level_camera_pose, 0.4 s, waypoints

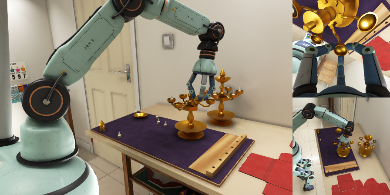R 203 208 767, -20 97 -15, 76 6 -64, 32, tips 0 -25 145, 20 10 145, -21 11 146. Base. Camera 418, -1 25 97, 100 6 0
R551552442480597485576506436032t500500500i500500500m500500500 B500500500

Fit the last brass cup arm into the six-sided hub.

R552554442480597485577506436017t500513495i486491493m515490492
